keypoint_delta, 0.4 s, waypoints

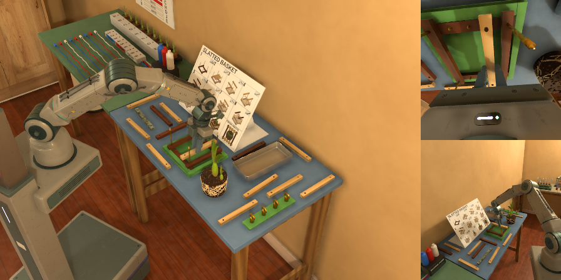R -76 1237 1340, -18 98 -13, 59 0 -81, 17. Base. Camera 1298, -1 66 75, 100 2 0

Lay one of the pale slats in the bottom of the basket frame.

R501511500510500486491501514 B500500500
